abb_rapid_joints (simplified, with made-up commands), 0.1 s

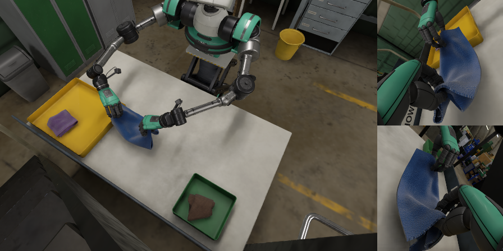R joints 80 37 -62 60 109 -61 -65, 672 -163 142, 22 19 -96, 30 92 25, 6, tips 16 38 123, 21 59 125, 4 60 125, -13 56 122, -28 57 109. L joints 84 25 -71 60 105 -52 -53, 668 23 140, 21 -20 -96, -28 93 -26, 6, tips 15 -38 123, 20 -59 125, 4 -59 125, -12 -55 122, -28 -57 109. Torso joints 230. Base. Camera 1001 437 1044, -43 -25 -86, -52 85 1
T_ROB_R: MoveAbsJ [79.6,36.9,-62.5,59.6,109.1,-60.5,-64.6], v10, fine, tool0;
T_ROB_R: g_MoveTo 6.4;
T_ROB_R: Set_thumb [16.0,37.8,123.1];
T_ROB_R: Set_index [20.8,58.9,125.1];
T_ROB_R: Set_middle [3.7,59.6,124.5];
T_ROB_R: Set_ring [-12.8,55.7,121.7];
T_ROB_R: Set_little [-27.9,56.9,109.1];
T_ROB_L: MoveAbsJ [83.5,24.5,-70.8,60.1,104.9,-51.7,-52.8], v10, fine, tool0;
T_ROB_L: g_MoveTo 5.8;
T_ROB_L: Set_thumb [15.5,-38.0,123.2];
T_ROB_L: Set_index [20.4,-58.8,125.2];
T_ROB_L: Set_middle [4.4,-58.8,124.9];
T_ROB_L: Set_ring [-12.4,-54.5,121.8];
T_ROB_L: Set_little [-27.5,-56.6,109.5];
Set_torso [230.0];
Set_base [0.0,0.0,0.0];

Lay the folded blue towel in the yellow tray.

T_ROB_R: MoveAbsJ [79.5,37.1,-62.3,59.6,109.3,-60.6,-64.9], v10, fine, tool0;
T_ROB_R: g_MoveTo 0.2;
T_ROB_R: Set_thumb [17.0,49.8,119.1];
T_ROB_R: Set_index [20.7,52.9,122.8];
T_ROB_R: Set_middle [4.0,57.1,123.6];
T_ROB_R: Set_ring [-12.7,55.6,122.1];
T_ROB_R: Set_little [-27.9,56.8,109.1];
T_ROB_L: MoveAbsJ [83.7,24.3,-71.0,60.0,104.7,-51.7,-52.5], v10, fine, tool0;
T_ROB_L: g_MoveTo 0.0;
T_ROB_L: Set_thumb [16.6,-49.2,118.9];
T_ROB_L: Set_index [20.4,-51.8,122.7];
T_ROB_L: Set_middle [4.6,-55.0,123.8];
T_ROB_L: Set_ring [-12.3,-54.1,121.7];
T_ROB_L: Set_little [-27.5,-55.8,109.5];
Set_base [0.0,-4.0,0.0];
